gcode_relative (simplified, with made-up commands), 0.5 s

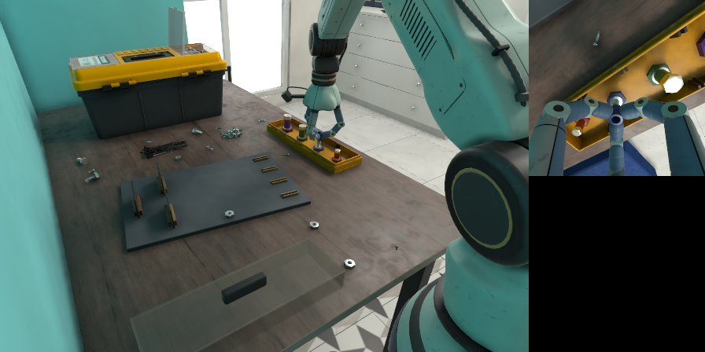R 297 -476 43, 0 0 -100, -16 -99 0, 11, tips 0 -14 132, 11 6 132, -12 6 132. Base. Camera 91 358 453, 34 -78 -53, -92 -40 -1

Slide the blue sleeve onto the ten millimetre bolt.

G91 G1 X-0.2 Y-0.1 Z-19.2 A0.0 B0.0 C0.0 S0.0
